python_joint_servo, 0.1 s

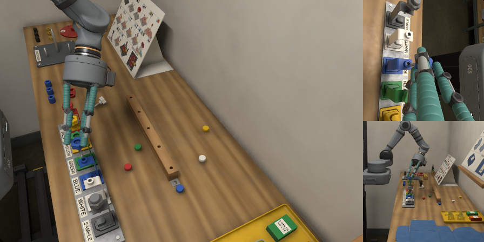R joints -67 66 24 122 -62 81 38, 314 -26 177, -39 -59 -71, -39 -58 71, 31. Torso joints 786. Base. Camera 318 -529 672, 36 63 -69, 89 -46 4
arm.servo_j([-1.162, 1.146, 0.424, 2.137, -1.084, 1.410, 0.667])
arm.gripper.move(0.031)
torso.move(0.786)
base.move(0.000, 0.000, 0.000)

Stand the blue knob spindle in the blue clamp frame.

arm.servo_j([-1.162, 1.148, 0.430, 2.138, -1.085, 1.402, 0.673])
arm.gripper.move(0.029)
